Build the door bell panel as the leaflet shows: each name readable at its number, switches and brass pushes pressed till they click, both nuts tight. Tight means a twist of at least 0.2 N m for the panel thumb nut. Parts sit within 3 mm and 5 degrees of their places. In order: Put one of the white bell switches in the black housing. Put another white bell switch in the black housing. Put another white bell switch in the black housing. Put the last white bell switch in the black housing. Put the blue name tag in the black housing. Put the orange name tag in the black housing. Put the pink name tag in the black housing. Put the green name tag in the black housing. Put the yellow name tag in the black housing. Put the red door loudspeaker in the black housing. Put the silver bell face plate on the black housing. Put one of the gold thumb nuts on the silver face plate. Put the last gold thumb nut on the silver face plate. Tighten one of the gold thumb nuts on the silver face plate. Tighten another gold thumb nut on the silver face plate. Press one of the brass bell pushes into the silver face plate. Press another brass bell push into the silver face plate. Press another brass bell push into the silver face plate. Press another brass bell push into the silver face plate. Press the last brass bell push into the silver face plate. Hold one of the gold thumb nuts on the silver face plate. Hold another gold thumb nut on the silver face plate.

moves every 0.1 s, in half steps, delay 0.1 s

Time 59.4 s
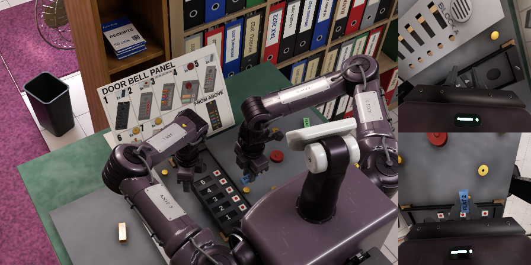C550 R534844486500600500552500415019e600747501 L486845480500600501525499597033e458741420

R428502427500504502500e406496487 L400498424498580500500
R437508439 L403498425500580500500e441496422
R449516451 L404498429500580500500e443514420
R466518465500500500500 L406500431500576500500e453514421
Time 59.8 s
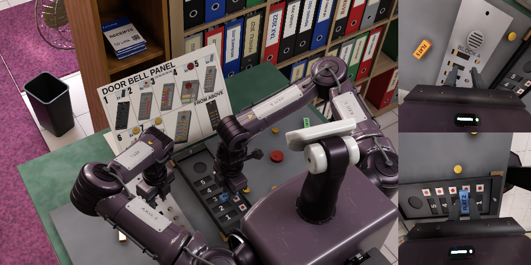C550 R520846473500600500551500414019e582748498 L464845464500600501577500564033e445738402

R481514480 L414500435500572500500e460520423
R494508491 L428500444498564500500e472518439
L441498455499552502500e482514453
L462498470500536502500e488516468
